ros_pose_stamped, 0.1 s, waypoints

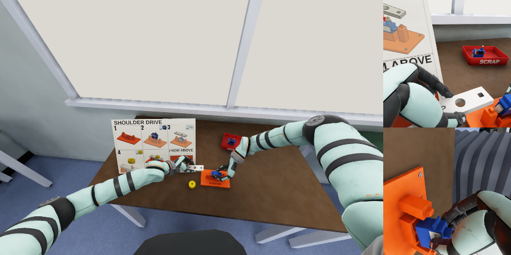R 396 -163 63, 22 69 -68, -97 18 -13, 15, tips 13 24 104, 18 51 105, 3 52 105. L 424 -36 93, -14 -73 -67, -98 18 0, 13, tips 14 -21 104, 14 -56 106, 6 -38 53. Base. Camera 85 -7 676, 73 -5 -68, -7 -100 0
right_pose: {position: {x: 0.3960, y: -0.1630, z: 0.0625}, orientation: {x: -0.605, y: 0.690, z: 0.204, w: 0.341}}
right_gripper: {position: 0.0147}
right_thumb: {thumb_x: 0.0134, thumb_y: 0.0241, thumb_z: 0.1041}
right_index: {index_x: 0.0183, index_y: 0.0512, index_z: 0.1053}
right_middle: {middle_x: 0.0031, middle_y: 0.0517, middle_z: 0.1051}
left_pose: {position: {x: 0.4237, y: -0.0357, z: 0.0925}, orientation: {x: 0.584, y: -0.702, z: 0.261, w: 0.314}}
left_gripper: {position: 0.0130}
left_thumb: {thumb_x: 0.0139, thumb_y: -0.0211, thumb_z: 0.1042}
left_index: {index_x: 0.0137, index_y: -0.0558, index_z: 0.1055}
left_middle: {middle_x: 0.0056, middle_y: -0.0378, middle_z: 0.0530}
base: {forward: 0.0000, left: 0.0000, turn_left: 0.000}

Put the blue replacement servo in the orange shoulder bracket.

right_pose: {position: {x: 0.3930, y: -0.1642, z: 0.0597}, orientation: {x: -0.605, y: 0.690, z: 0.204, w: 0.341}}
right_gripper: {position: 0.0005}
right_thumb: {thumb_x: 0.0156, thumb_y: 0.0428, thumb_z: 0.0980}
right_index: {index_x: 0.0173, index_y: 0.0393, index_z: 0.1010}
right_middle: {middle_x: 0.0038, middle_y: 0.0464, middle_z: 0.1024}
left_pose: {position: {x: 0.4228, y: -0.0353, z: 0.0927}, orientation: {x: 0.582, y: -0.703, z: 0.261, w: 0.314}}
left_gripper: {position: 0.0000}
left_thumb: {thumb_x: 0.0160, thumb_y: -0.0412, thumb_z: 0.0982}
left_index: {index_x: 0.0164, index_y: -0.0355, index_z: 0.0975}
left_middle: {middle_x: 0.0057, middle_y: -0.0378, middle_z: 0.0530}
base: {forward: 0.0005, left: 0.0007, turn_left: -0.001}
